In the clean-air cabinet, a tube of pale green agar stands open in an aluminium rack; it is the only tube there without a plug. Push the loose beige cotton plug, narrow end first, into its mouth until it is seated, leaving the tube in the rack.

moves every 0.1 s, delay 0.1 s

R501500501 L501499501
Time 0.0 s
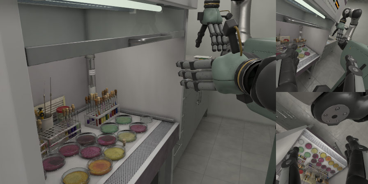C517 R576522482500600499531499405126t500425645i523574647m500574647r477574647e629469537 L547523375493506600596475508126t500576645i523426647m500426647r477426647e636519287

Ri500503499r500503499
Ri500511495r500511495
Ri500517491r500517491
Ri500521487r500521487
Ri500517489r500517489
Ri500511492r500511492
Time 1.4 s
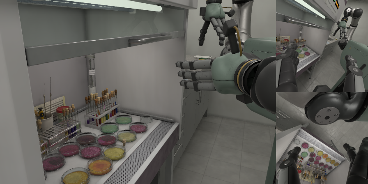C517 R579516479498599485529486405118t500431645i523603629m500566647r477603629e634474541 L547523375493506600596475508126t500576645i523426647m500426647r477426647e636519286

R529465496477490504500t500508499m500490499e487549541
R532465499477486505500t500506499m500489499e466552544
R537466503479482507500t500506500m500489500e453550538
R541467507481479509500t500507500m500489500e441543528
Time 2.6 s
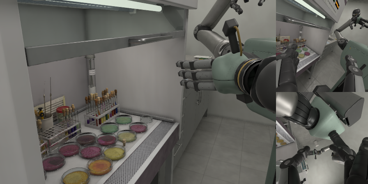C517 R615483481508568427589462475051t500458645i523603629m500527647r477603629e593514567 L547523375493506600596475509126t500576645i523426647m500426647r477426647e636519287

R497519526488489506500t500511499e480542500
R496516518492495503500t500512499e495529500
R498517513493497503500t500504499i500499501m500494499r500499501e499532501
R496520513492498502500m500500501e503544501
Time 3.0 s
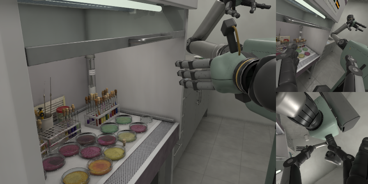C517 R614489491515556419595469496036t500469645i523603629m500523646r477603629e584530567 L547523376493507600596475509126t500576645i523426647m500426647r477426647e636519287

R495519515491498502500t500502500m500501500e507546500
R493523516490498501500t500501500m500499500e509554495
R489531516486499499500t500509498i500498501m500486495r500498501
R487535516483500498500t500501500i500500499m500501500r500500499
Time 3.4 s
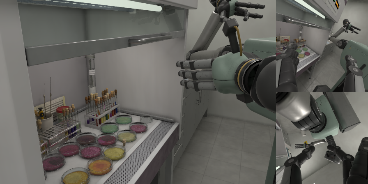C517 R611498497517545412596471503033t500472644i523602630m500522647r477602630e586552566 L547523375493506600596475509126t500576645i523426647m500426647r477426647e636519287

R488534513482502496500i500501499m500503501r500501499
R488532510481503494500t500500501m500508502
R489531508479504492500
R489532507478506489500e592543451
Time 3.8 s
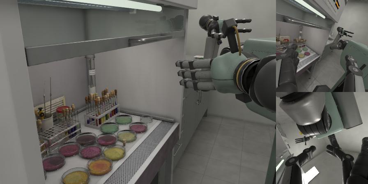C517 R604513504517517403594468510029t500474644i523603629m500521646r477603629e606587554 L547523376493506600596475509126t500576645i523426647m500426647r477426647e636519287

R489534506476506487500e607520448
R491537505474506486500e607499444
R491539502472505485500e597481444
R489542500470505486500e581469450
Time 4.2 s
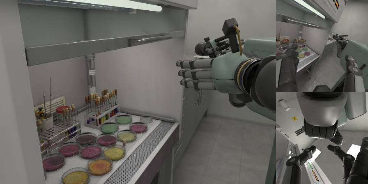C517 R599528507508477403588456518030t500475645i523603629m500523646r477603629e647598530 L548523376493506600597475508126t500576645i523426647m500426647r477426647e636519287

R488544498468506490500e561466460
R486546495468509494500e540472470
R483547492469513497500e524484475
R478546487473518498500e511496478
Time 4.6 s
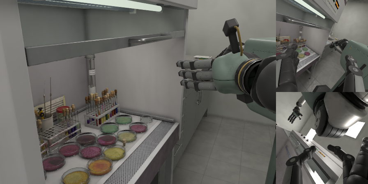C517 R593547506494433426584456533030t500475645i523603629m500523646r477603629e674587510 L548523375493506600596475508126t500576645i523426647m500426647r477426647e635519287

R472545481478522498500e502505480
R466539477486525496500e498509483
R460532475494526493500e497509485
R456525475504526490500e497506492
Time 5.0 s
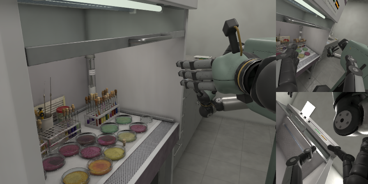C517 R580566499473413458591463518030t500475645i523602629m500523646r477603629e676588500 L547523375493506600596475508126t500576645i523426647m500426647r477426647e635519287

R452521477512527488500
R450517481518527487500
R448515484522526487500
R449514486524524487500
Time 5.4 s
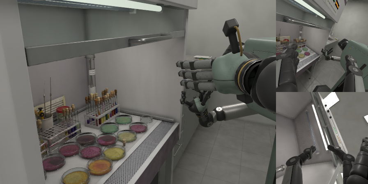C517 R558576488444425465583450475030t500475645i523602629m500523646r477602629e674591498 L547523375493506600596475509126t500576645i523426647m500426647r477426647e635519287

R448514487525524487500
R448513487524522488500
R448512486523520489500
R449511486523519488500
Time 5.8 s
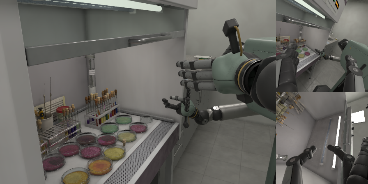C517 R535584482420450467557453432030t500475645i523602629m500523646r477602629e669596498 L547523375493506600596475509126t500576645i523426647m500426647r477426647e635519287

R450511488523518487500e473524492
R453511490524517487500e469525490
R455511492526516485500
R459512494527514482500
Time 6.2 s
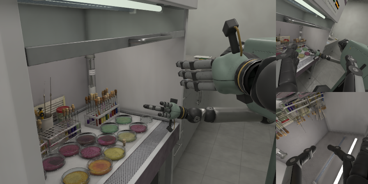C517 R512591476405476478528474408030t500475645i523602629m500523646r477602629e657607494 L547523375493506600596475509126t500576645i523426647m500426647r477426647e636519287

R462515495526511479500
R468518495523506475500
R473520493519502471500
R480521494512500468500
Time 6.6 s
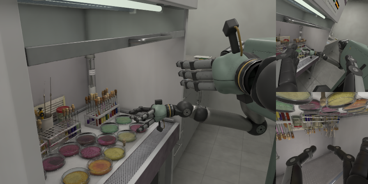C517 R496599473401513491510505401030t500475645i523602629m500523646r477602629e640617485 L547523375493506600596475509126t500576645i523426647m500426647r477426647e636519287

R487521494505499466500
R493518496500499467500
R497516498498500469500
R499514503498501473500
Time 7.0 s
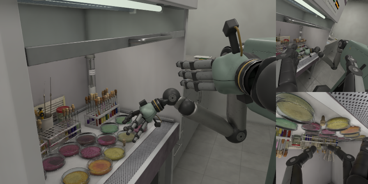C517 R489609469419558492517509402030t500475645i523602629m500523646r477602629e613622481 L547523375493506600596475509126t500576645i523426647m500426647r477426647e636519287

R499511504499500477500
R500507501499499483500
R501504500500498488500
R501502500500498493500
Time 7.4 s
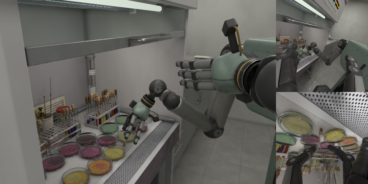C517 R489614469443581490519501402030t500475645i523602629m500523646r477602629e593621488 L547523375493506600596475509126t500576645i523426647m500426647r477426647e636519286

hold
R501499502
hold
hold
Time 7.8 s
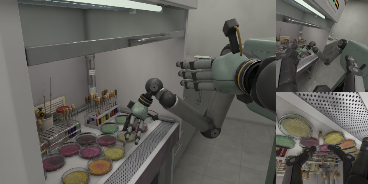C517 R490615469448585489521500402030t500475645i523602629m500523646r477602629e590620487 L547523375493506600596475509126t500576645i523426647m500426647r477426647e636519286

hold
hold
hold
R501499502
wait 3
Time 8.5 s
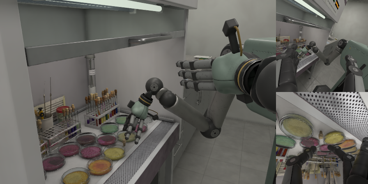C517 R490615469448585489521500402030t500475645i523602629m500523646r477602629e590620487 L547523375493506600596475508126t500576645i523426647m500426647r477426647e636519286

R499504501
R498510501
R497516501
R497520501
R498520501
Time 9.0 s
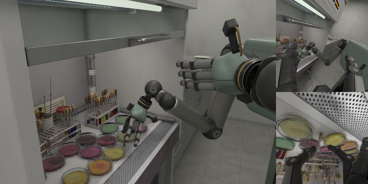C517 R489619469448585489521500402030t500475645i523602629m500523646r477602629e592621485 L547523375493506600596475508126t500576645i523426647m500426647r477426647e636519286

R499516501
R500510501
R501506501
R501503501
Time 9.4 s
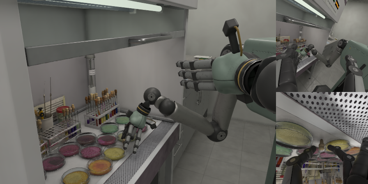C517 R488626469448585489521500402030t500475645i523602629m500523646r477602629e595621481 L547523375493506600596475508126t500576645i523426647m500426647r477426647e636519286

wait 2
Rt500501500m500499500
Rt500504500m500495500
hold
Rt500504500m500495500
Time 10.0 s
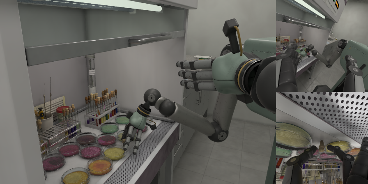C517 R488627469448585489521500402026t500477645i523602629m500520646r477602629e596621481 L547523375493506600596475508126t500576645i523426647m500426647r477426647e636519286

Rt500504500m500495500
Rt500504500m500495500
Rt500504500m500495500
Rt500504500m500495500
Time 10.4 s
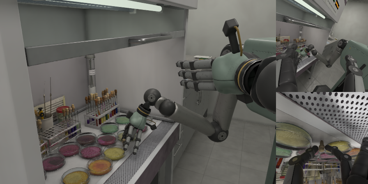C517 R488627469448585489521500402016t500481645i523602629m500515647r477602629e596621481 L547523375493506600596475508126t500576645i523426647m500426647r477426647e636519286

Rt500504500m500495500
Rt500502499m500495498
Rt500508497i500496504m500486494r500496504
Rt500513494i500494505m500478488r500494505
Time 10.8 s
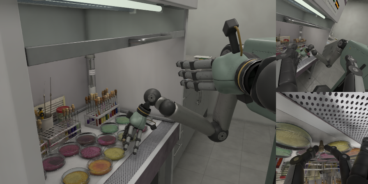C517 R488627469448585489521500402012t500483645i523602629m500513647r477602629e596621481 L547523375493506600596475508126t500576645i523426647m500426647r477426647e636519286

Rt500515493i500494505m500478488r500494505
R501500501t500515494i500494505m500478489r500494505
Ri500494505r500494505
Ri500493505r500493505
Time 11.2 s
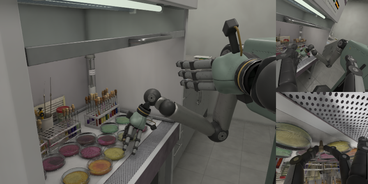C517 R488627469448585489521500402008t500485644i523596635m500511645r477596635e596621480 L547523375493506600596475508126t500576645i523426647m500426647r477426647e636519286

hold
R500498501
R500493501i500496502r500496502
R499487502i500495503r500495503
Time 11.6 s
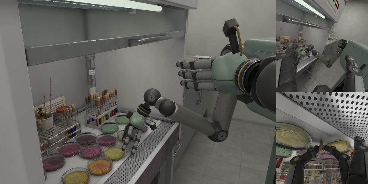C517 R488627469448585489521500402008t500485644i523589640m500511646r477589640e596621481 L547523375493506600596475508126t500576645i523426647m500426647r477426647e636519286

R494478505
R486470508i500495503r500495503e468493509
R476468513500499500500e458489503
R468469518500498499500e454485493
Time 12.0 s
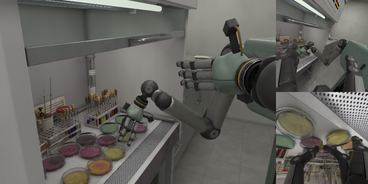C517 R483616472448585489521500402008t500485644i523584643m500511646r477584643e588620484 L548523375493506600596475509126t500576645i523426647m500426647r477426647e636519286

R463471520500496500500
R461473520500494500500
R461474521500493500500
R461474522500493501500
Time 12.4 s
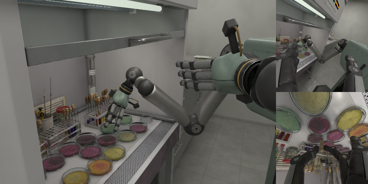C517 R467604480450585485528499404008t500485644i523582644m500511646r477582644e568612479 L547523375493506600596475509126t500576645i523426647m500426647r477426647e636519286

R461474522501492501500
R461475521501491500500
R460477521500491500500
R460480521500491501500
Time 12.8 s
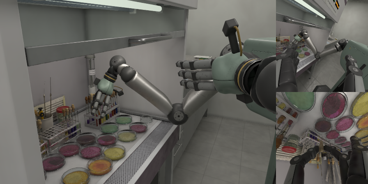C517 R449594489452585478541499409008t500485644i523582644m500511646r477582644e548597477 L547523375493506600596475509126t500576645i523426647m500426647r477426647e636519286

R465485520500492501500
R469489517500493501500
R474492514500494501500
R479493512501495501500
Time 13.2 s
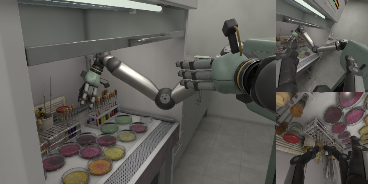C517 R433588497455585472552499415008t500485644i523582644m500511646r477582644e535580480 L547523375493506600596475509126t500576645i523426647m500426647r477426647e636519286

R487496508501497501500
R493497505
R497498502500500500500
hold
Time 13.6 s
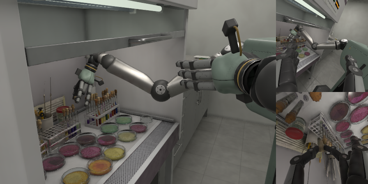C517 R428586500456585470556500417008t500485644i523582644m500511646r477582644e530572484 L547523375493506600596475509126t500576645i523426647m500426647r477426647e636519286

R501499501500500501500
hold
hold
hold
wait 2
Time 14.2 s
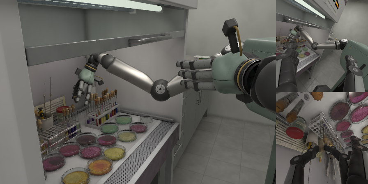C517 R428586500456585470556500417008t500485644i523582644m500511646r477582644e530572484 L547523375493506600596475508126t500576645i523426647m500426647r477426647e636519286

hold
R502499499
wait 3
R501502500
R501505498
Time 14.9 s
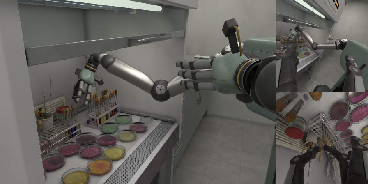C517 R428586500456585470556500417008t500485644i523582644m500511646r477582644e530572484 L547523375493506600596475508126t500576645i523426647m500426647r477426647e636519286

R501509497
R501510498
R501510499
R501509500
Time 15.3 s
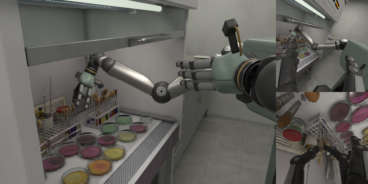C517 R428590499456585470556500417008t500485644i523582644m500511646r477582644e531574483 L547523375493506600596475508126t500576645i523426647m500426647r477426647e636519286

R501508500
R501506500
R502506500t500509496m500484493
R502506500t500505498m500490496
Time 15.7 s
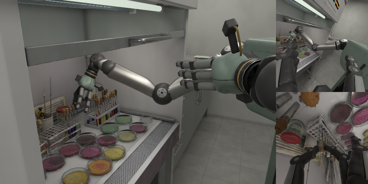C517 R428594499456585470556500417009t500485644i523582644m500511646r477582644e532575483 L547523375493506600596475509126t500576645i523426647m500426647r477426647e636519286

R501506500
R501507500t500506498
R501507500t500507498m500489496
R501506500t500509497m500486494
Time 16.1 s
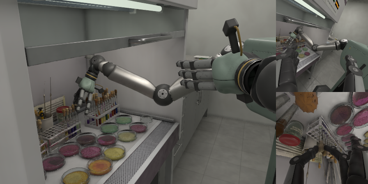C517 R428597498456585470556500417010t500484644i523582644m500512646r477582644e532576482 L547523375493506600596475508126t500576645i523426647m500426647r477426647e636519286

R501505500t500511496m500484493
Rt500512496m500482492
Rt500513495m500479491
Rt500515494m500477489
R501501501
R501499501
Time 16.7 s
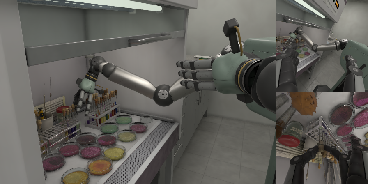C517 R428597498455584470556500417009t500485644i523582644m500511646r477582644e533577482 L547523375493506600596475508126t500576645i523426647m500426647r477426647e636519286

R501497500
R501495500
Rt500510496m500484493
R501497501500500500500t500505498m500490496
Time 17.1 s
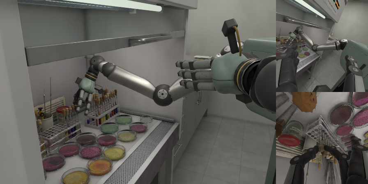C517 R428596498456585470556500417009t500485644i523582644m500512646r477582644e532577482 L547523375493506600596475508126t500576645i523426647m500426647r477426647e636519286

hold
Rt500506498
hold
hold
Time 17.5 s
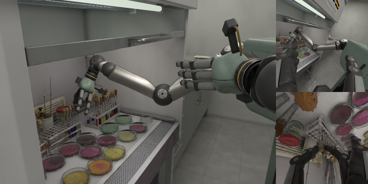C517 R428596498456585470556500417010t500484644i523582644m500512646r477582644e532576482 L547523375493506600596475509126t500576645i523426647m500426647r477426647e636519286

R502501501
R502504501t500505498m500492497
R501503500t500502499m500497499
Rt500499500m500501500
hold
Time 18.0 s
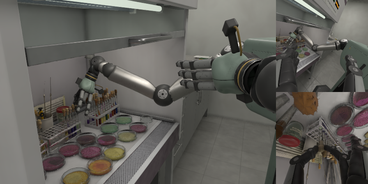C517 R428597498456585470556500417011t500484644i523582644m500512647r477582644e532577482 L547523375493506600596475508126t500576645i523426647m500426647r477426647e636519286

Rt500499500m500501500
Rt500499500
Rt500497500m500503500
Rt500497500
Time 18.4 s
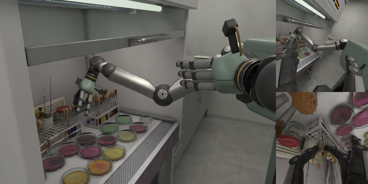C517 R428598498456585470556500417014t500482644i523582644m500514647r477582644e532577482 L547523375493506600596475508126t500576645i523426647m500426647r477426647e636519286

Ri500504498m500503500r500504498
Rt500499500i500511493m500503500r500511493
R501498500i500511493r500515490
R501493500i500510493r500513491
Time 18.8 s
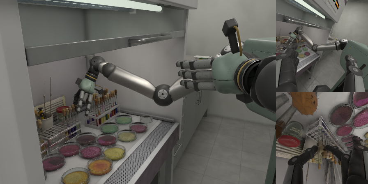C517 R428598498456585470556500417020t500480645i523588640m500517647r477588640e533577482 L547523375493506600596475508126t500576645i523426647m500426647r477426647e636519286

R503486500i500510492r500509493
R510477497i500509493r500506495
R519472492t500498501i500507494m500502500
R532479485t500495501m500506500r500504496
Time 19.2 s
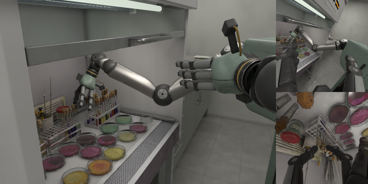C517 R430590497456585470556500417021t500480645i523600631m500518647r477599632e532576482 L547523375493506600596475508126t500576645i523426647m500426647r477426647e636519286

R543492480t500491500m500509500
R544498479t500490500i500503497m500510500e521530489
R539499482t500492500e519525493
R531500486t500495500r500502498
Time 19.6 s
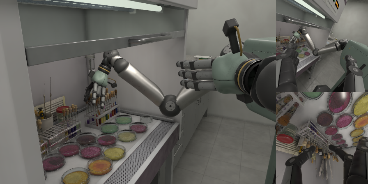C517 R447586489455584471555501417038t500471645i523600632m500528647r477599632e539587476 L547523375493506600596475508126t500576645i523426647m500426647r477426647e636519286

R524500489
R517500492
R511500496r500503498
R505499499
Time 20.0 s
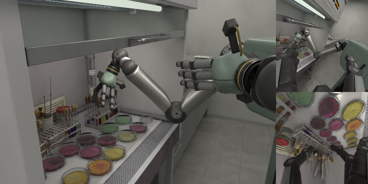C517 R456586484455585471556500417044t500468645i523600631m500530647r477598633e545594473 L547523375493506600596475508126t500576645i523426647m500426647r477426647e636519286

R502499500r500504496
Rr500503497
hold
hold
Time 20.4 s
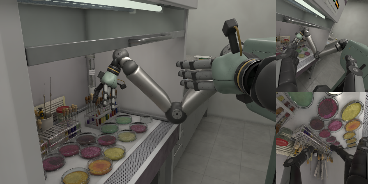C517 R457586484456585470556500417044t500468645i523601631m500530647r477602630e546594473 L547523375493506600596475508126t500576645i523426647m500426647r477426647e636519286

hold
hold
hold
hold
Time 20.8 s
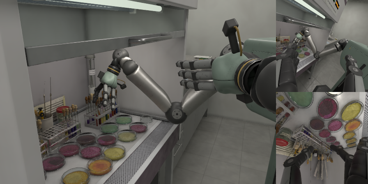C517 R457586484456585470556500417044t500468645i523601631m500530647r477602629e546594473 L547523375493506600596475508126t500576645i523426647m500426647r477426647e636519286

hold
hold
hold
hold
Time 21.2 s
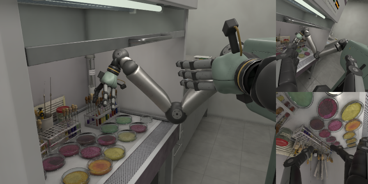C517 R457586484456585470556500417044t500468645i523601631m500530647r477602629e546594473 L547523375493506600596475508126t500576645i523426647m500426647r477426647e636519286

done
